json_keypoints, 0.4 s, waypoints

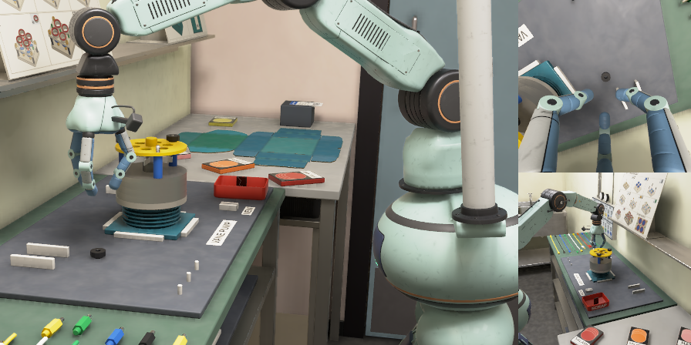R 540 321 143, 0 0 -100, 83 56 0, 38, tips 0 -27 147, 24 13 147, -23 13 146. Base. Camera 67 1431 465, 17 -95 -24, -98 -18 3
{"arm": {"points": [539.7, 321.6, 262.6, 516.0, 304.9, 142.5, 564.3, 337.8, 142.7], "thumb": [0.0, -27.3, 146.6], "index": [23.9, 13.3, 146.9], "middle": [-23.4, 13.5, 146.3]}, "base": [0.0, 0.0, 0.000]}

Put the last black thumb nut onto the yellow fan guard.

{"arm": {"points": [540.1, 325.1, 176.6, 526.3, 300.2, 56.4, 555.3, 350.8, 56.8], "thumb": [0.0, -27.7, 146.6], "index": [23.7, 13.3, 146.9], "middle": [-23.6, 13.5, 146.2]}, "base": [-0.2, -0.2, 0.000]}
